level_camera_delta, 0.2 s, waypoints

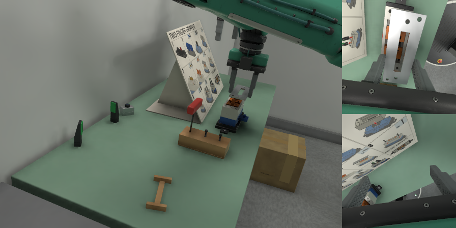R 240 188 1205, 0 100 0, 67 0 74, 110. L 252 296 890, -1 100 0, 92 1 -38, 49. Camera 1217, 5 41 91, 99 -12 0

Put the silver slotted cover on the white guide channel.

R500500499500500500500 L501507502500500500490
